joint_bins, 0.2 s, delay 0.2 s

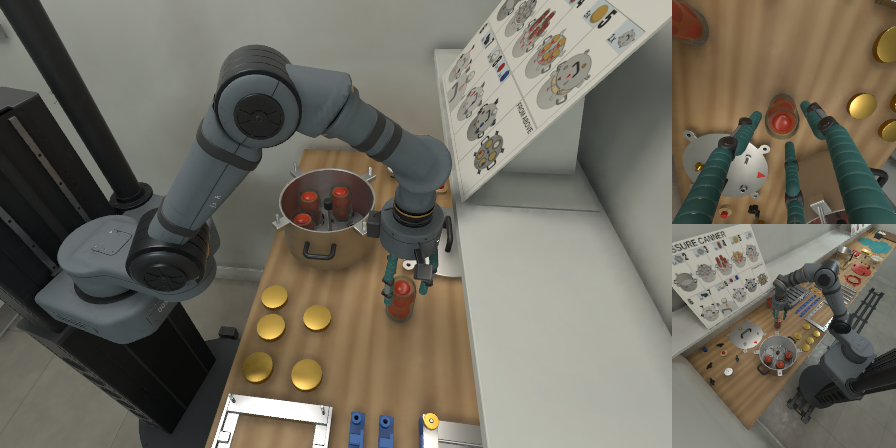R joints -2 -27 31 98 -16 59 -145, 551 186 100, 0 0 -100, -38 -92 0, 70. Torso joints 711. Base. Camera 597 -248 712, -27 65 -72, 94 34 -4

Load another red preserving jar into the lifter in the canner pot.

128 128 128 128 128 128 128 77 128 128 128 128
